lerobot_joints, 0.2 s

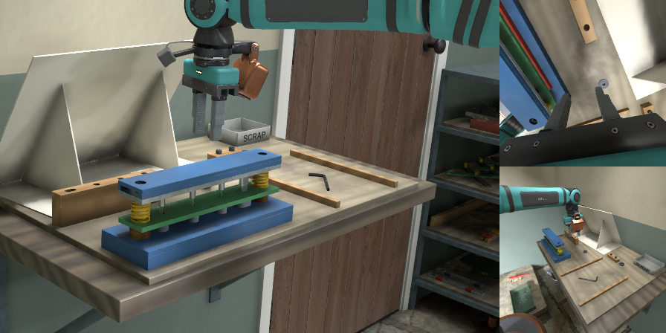R joints -42 2 93 0 84 118, 526 417 145, 0 1 -100, 97 24 0, 44. Base. Camera -734 896 493, 87 -39 -29, -39 -92 7
{"j1.pos": -41.7, "j2.pos": 2.5, "j3.pos": 93.4, "j4.pos": 0.4, "j5.pos": 83.9, "j6.pos": 117.8, "grip.pos": 40, "forward.pos": 0.0, "left.pos": 0.0, "turn_left.pos": 0.0}

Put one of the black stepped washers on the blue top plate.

{"j1.pos": -37.8, "j2.pos": 5.2, "j3.pos": 93.7, "j4.pos": 0.1, "j5.pos": 81.1, "j6.pos": 117.4, "grip.pos": 40, "forward.pos": 0.0, "left.pos": -0.1, "turn_left.pos": 0.0}
